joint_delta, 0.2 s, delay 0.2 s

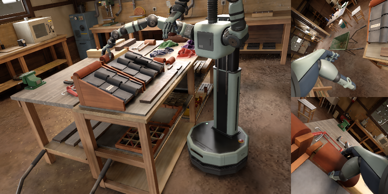R joints 123 22 -32 49 -5 -35 40, 628 -575 1039, 14 8 -99, 48 -87 0, 49, tips 12 9 104, 18 70 106, 4 71 106, -10 71 103. L joints 158 15 54 81 67 -33 -26, 519 118 1260, 0 0 -100, -100 0 0, 81, tips 13 10 103, 18 -89 104, 3 -89 105, -11 -90 102. Torso joints 719. Base. Camera 1297 1070 1516, -45 -77 -44, -82 56 -14

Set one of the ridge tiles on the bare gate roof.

R475500513473506493509485t505543486i499475495m500486497r501493499 L500501500501500500500500 B500500500
